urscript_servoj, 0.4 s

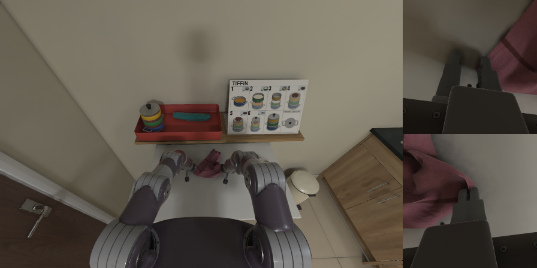R joints -2 76 44 39 6 2 1, 539 -169 41, 33 2 -94, -7 -100 -4, 2. L joints -12 100 5 50 2 7 -2, 563 78 17, 29 -7 -95, -22 -97 0, 25. Torso joints 891. Base. Head 0 48. Camera 22 0 1015, 67 0 -74, 0 -100 0
servoj([-0.0412, 1.3233, 0.7740, 0.6764, 0.1080, 0.0268, 0.0156]) # right
rq_move(250) # right
servoj([-0.2156, 1.7410, 0.0960, 0.8685, 0.0317, 0.1284, -0.0396]) # left
rq_move(186) # left
set_torso([0.891])
set_base([0.000, 0.000, 0.0000])
set_head([-0.0012, 0.8380])

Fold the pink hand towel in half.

servoj([-0.0189, 1.2998, 0.8225, 0.6473, 0.1473, 0.0420, -0.0330]) # right
rq_move(255) # right
servoj([-0.2159, 1.7495, 0.0932, 0.8614, 0.0211, 0.1303, -0.0280]) # left
set_base([0.000, 0.000, 0.0001])
